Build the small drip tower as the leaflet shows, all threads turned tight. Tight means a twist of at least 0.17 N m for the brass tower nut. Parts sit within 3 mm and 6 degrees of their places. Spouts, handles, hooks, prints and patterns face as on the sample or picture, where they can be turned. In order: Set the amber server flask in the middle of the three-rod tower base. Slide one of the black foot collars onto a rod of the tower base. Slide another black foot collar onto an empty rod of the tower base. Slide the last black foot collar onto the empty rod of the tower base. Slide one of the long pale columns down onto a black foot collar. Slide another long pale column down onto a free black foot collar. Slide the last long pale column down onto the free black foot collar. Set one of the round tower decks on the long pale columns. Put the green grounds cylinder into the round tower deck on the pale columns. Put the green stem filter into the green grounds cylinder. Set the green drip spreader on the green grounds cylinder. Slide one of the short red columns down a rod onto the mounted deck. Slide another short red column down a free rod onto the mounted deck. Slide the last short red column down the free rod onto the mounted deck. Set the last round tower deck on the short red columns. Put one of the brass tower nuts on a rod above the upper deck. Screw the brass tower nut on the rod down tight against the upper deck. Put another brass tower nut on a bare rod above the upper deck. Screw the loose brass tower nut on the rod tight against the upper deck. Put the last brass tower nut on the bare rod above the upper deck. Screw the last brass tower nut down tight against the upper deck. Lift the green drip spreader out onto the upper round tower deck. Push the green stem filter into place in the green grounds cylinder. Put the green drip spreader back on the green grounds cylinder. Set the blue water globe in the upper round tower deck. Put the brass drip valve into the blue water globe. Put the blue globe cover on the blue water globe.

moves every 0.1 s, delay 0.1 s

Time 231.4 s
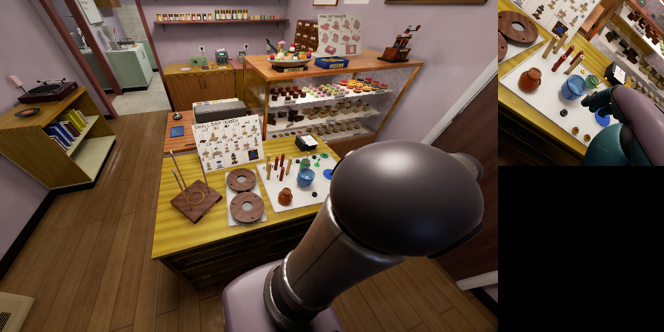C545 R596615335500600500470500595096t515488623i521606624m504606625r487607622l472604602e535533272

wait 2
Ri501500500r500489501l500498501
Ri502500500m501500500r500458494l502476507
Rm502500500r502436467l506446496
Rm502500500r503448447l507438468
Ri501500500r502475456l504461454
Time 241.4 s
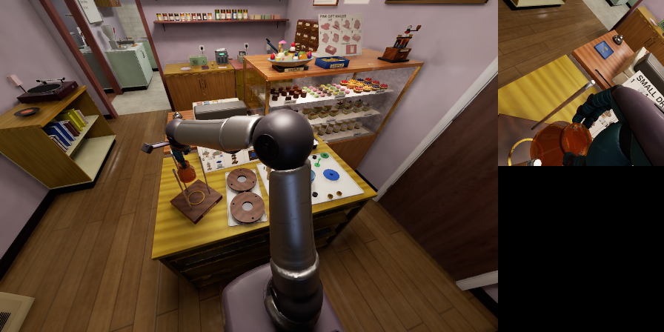C545 R432624378500600499445501584037t516520624i524571625m506573625r490542556l478542551e516543306

R502554499
R502554499
R502553499
R501549499
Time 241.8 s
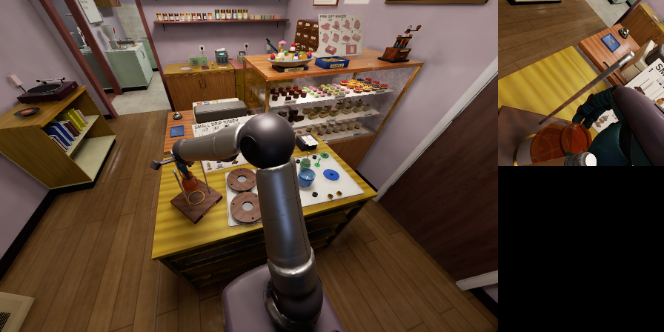C545 R431642378500600500446500584037t516520624i524571625m506573625r490542556l478542551e510546310

R501542499
R502531499
R502521499
R502511499
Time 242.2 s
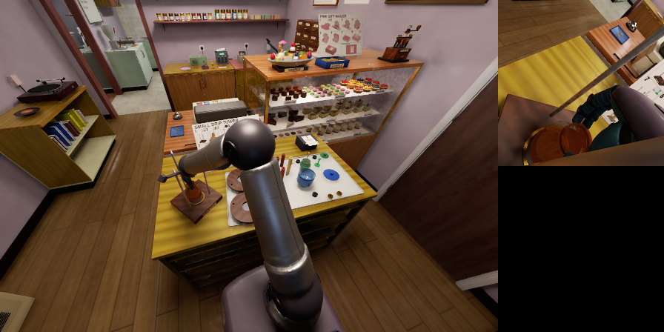C545 R432658378501600500446500584037t516520624i524571625m506573625r490542556l478542551e503550313

hold
hold
hold
hold
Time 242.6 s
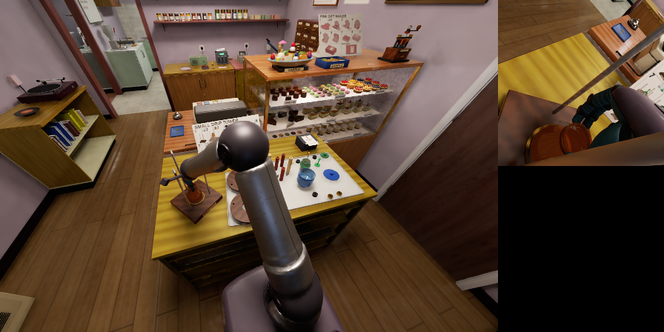C545 R432661378500600500446500584037t516520624i524571625m506573625r490542556l478542551e501551313

hold
hold
R502498500
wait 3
R501500499
R501502499501500500500
R501505499
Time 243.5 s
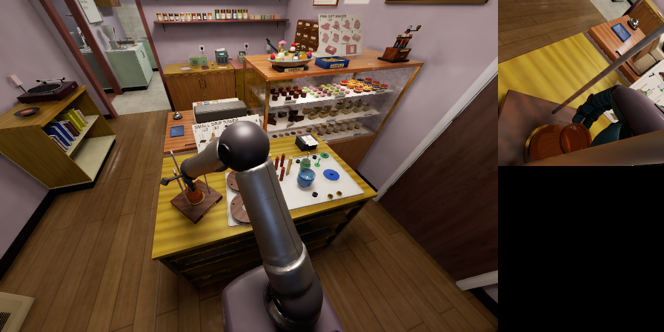C545 R432661378500600500446500584037t516520624i524571625m506573625r490542556l478542551e500551313

R500507499502500499500
R501508500
R500508500502500499500
R501506500
